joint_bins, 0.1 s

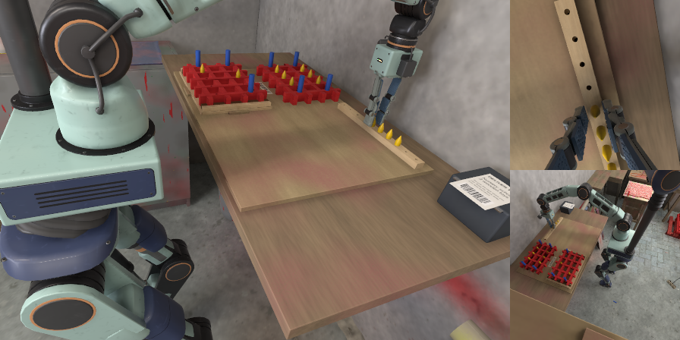R joints 0 58 14 57 -14 67 -77, 678 75 915, 0 -1 -100, 100 0 0, 24. Torso joints 362. Base. Camera 64 -506 1273, 35 73 -59, 93 -36 10

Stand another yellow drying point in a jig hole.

127 127 127 130 127 126 129 0 128 128 128 128
